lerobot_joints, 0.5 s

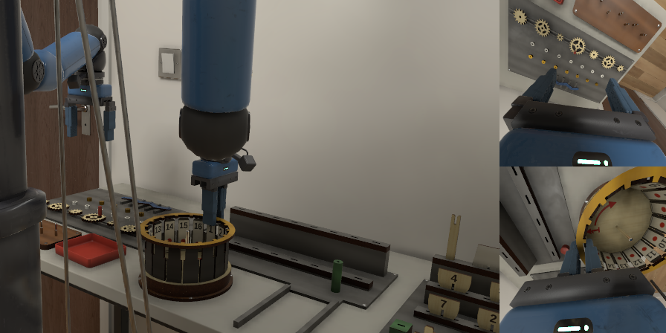R joints -20 2 92 0 -94 -54, 425 -88 109, 0 0 -100, -96 26 0, 15. L joints 9 23 84 0 -107 -9, 565 296 224, 0 0 -100, 0 100 0, 94. Torso joints 845. Base. Camera -555 -462 455, 93 29 -22, 31 -95 6
{"right_j1.pos": -20.2, "right_j2.pos": 1.6, "right_j3.pos": 92.3, "right_j4.pos": 0.1, "right_j5.pos": -93.6, "right_j6.pos": -54.5, "right_grip.pos": 16, "left_j1.pos": 9.5, "left_j2.pos": 23.2, "left_j3.pos": 83.7, "left_j4.pos": 0.0, "left_j5.pos": -106.9, "left_j6.pos": -9.5, "left_grip.pos": 100, "t1.pos": 845.0, "forward.pos": 0.0, "left.pos": 0.0, "turn_left.pos": 0.0}

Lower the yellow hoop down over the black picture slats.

{"right_j1.pos": -20.2, "right_j2.pos": 1.8, "right_j3.pos": 88.1, "right_j4.pos": 0.1, "right_j5.pos": -89.6, "right_j6.pos": -54.4, "right_grip.pos": 0, "left_j1.pos": 9.5, "left_j2.pos": 23.3, "left_j3.pos": 83.6, "left_j4.pos": 0.0, "left_j5.pos": -106.9, "left_j6.pos": -9.5, "left_grip.pos": 100, "t1.pos": 845.0, "forward.pos": -0.1, "left.pos": -0.1, "turn_left.pos": 0.0}
